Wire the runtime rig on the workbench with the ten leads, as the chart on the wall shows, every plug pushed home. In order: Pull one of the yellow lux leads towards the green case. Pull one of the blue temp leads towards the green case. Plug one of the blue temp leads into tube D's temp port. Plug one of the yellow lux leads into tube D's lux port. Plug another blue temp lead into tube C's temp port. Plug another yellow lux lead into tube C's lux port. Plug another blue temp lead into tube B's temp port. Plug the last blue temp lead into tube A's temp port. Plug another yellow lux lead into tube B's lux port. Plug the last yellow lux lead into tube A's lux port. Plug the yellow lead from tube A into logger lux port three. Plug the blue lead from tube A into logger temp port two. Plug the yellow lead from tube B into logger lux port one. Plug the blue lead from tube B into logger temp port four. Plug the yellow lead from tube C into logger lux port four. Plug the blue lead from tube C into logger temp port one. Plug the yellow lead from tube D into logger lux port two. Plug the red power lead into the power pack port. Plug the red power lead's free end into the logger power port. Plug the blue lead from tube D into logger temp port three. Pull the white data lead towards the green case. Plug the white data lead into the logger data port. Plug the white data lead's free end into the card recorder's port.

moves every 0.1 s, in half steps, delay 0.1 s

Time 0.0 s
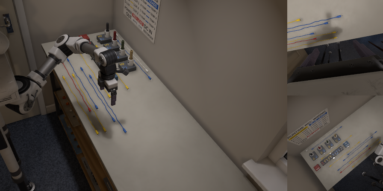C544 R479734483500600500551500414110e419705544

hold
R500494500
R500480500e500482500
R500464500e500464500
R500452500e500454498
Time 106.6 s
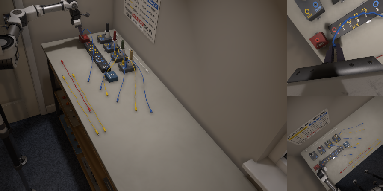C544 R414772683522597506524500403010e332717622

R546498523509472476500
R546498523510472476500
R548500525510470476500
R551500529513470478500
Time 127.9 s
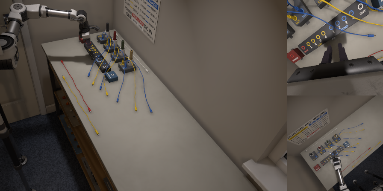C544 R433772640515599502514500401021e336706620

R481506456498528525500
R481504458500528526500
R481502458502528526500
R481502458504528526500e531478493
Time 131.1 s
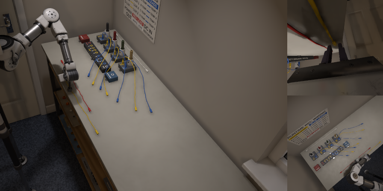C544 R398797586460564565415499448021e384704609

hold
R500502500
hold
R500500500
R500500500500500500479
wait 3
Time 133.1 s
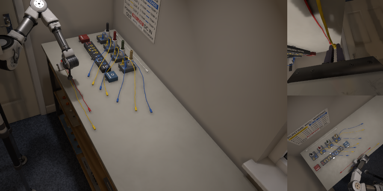C544 R396781596458569559419500442010e365690611

R485470587483472484500e380524522
R486482583483472482500
R486488579485472482500
R487492575485472482500
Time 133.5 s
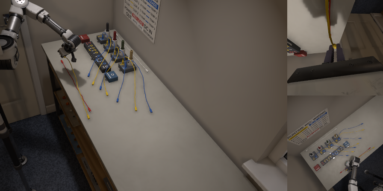C544 R394774614457581539433500426010e339692616

R489494571487472480500
R488498569488472477500
R488500567488472477500e453518497
R490500566488472477500
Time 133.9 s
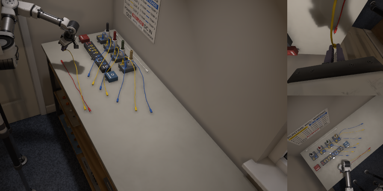C544 R391773630463590521450500413010e325697616

R494500564490472477500
R493502562492472477500
R496502563494472477500
R500502563496472476500e478522499
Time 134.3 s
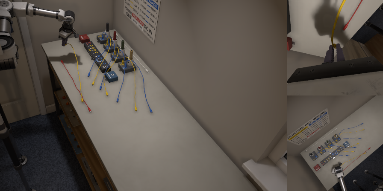C544 R389773644476597507470499405010e317702616

R501502561496472476500e484520500
R505500560498472476500e486526502
R509500559498472474500e488526502
R513500561500472474500
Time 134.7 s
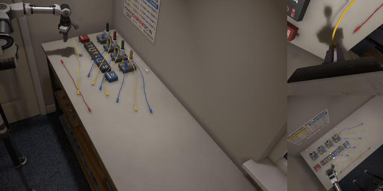C544 R390773658493600500491500400010e313708616

R515500560502472475500
R521500557504472475500
R525500557504472475500
R529500556504472475500
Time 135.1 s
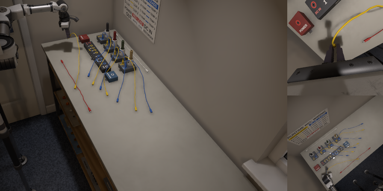C544 R393773671512599501512500401010e312713617

R535500557507472477500e513516506
R541498554509472476500
R547496554510472476500
R553498553512472476500
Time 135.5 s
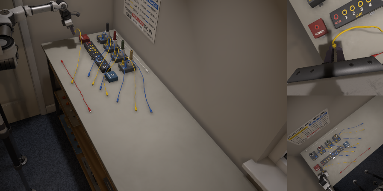C544 R401773683528595509533500406010e315718618

R558498550513470478500e526512508
R568496548513470478500e536508511
R576496547515472479500e540508508
R584498548515472479500e554506510
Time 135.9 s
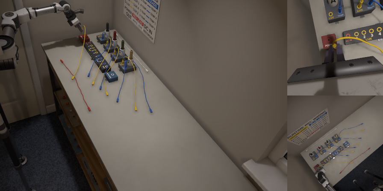C544 R414772694540588525553500415010e321721620

R593498551515474481500
R597502552514480486500
R593514551511486490500
R571534540505492495500e595526500
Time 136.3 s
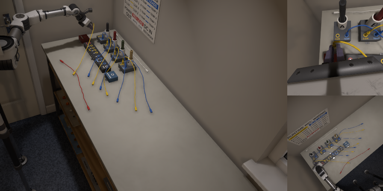C544 R433773705545579541567500426010e337724623

R549550527e572526493
R524546512
R509534505
R502514502502500500500
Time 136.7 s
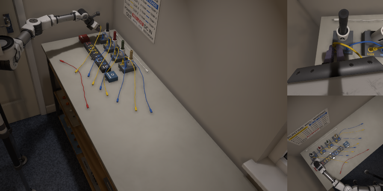C544 R444782711545577544570500429010e353730622

hold
hold
hold
R500506500
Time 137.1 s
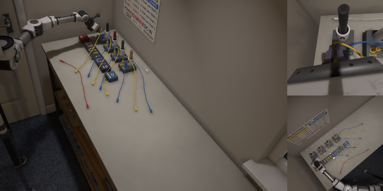C544 R444784711545577545570500429010e353731622

R502514500500500498500
R502514500
R500510500
R500508500
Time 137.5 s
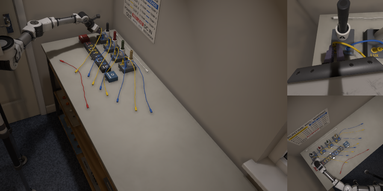C544 R445786711546577545570499429010e353733622

R500508500
R500508500
R500510500
hold
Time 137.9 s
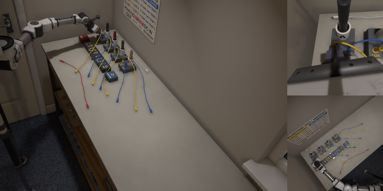C544 R445787711546576545570500429010e353734622

hold
hold
R500514498
R500524498
R500530498
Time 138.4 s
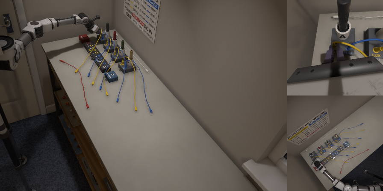C544 R445788711546576545570500429010e353734622

R500530498
R500530498
hold
R500514498
